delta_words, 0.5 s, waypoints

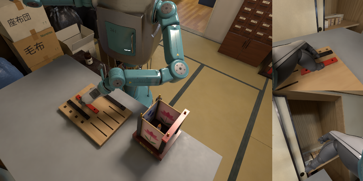R -507 210 622, -14 45 -88, -93 -36 -4, 96, tips 15 -12 123, 21 106 124, 4 106 125. L -230 622 455, -45 82 36, 62 0 79, 15, tips 15 -26 125, 15 -68 126, 6 -43 74. Base. Camera 690, 2 77 64, 100 -3 0

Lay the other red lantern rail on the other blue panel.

R right 0 tipaway 0 L down 20 tipaway 0 close 4t500496500i500504500m500500500 B500501500
